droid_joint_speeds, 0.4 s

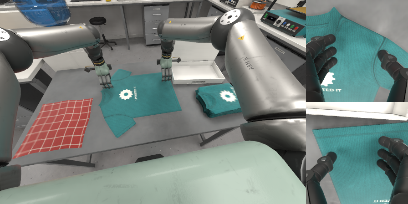R joints 106 12 -130 56 -67 33 -45, 686 -194 818, 0 -1 -100, -100 0 0, 72, tips 0 -46 145, 23 44 147, 0 44 147, -23 44 147. L joints 106 13 -129 57 -68 32 -46, 684 196 820, 0 0 -100, 100 -1 0, 73, tips 0 46 145, 23 -44 147, 0 -44 147, -23 -44 147. Torso joints 601. Base. Head -10 55. Camera 127 -12 1317, 56 -10 -82, -17 -98 0

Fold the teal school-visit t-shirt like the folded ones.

[-0.04, 0.00, 0.01, 0.00, 0.02, -0.03, 0.01, 0.42, 0.000, 0.000, 0.000, 0.000, 0.000, 0.000, 0.000, 0.000, 0.000, 0.000, 0.000, 0.000, -0.04, 0.00, 0.01, 0.01, 0.03, -0.03, 0.02, 0.42, 0.000, 0.000, 0.000, 0.000, 0.000, 0.000, 0.000, 0.000, 0.000, 0.000, 0.000, 0.000, 0.000, 0.000, 0.000, 0.000, 0.00, 0.00]
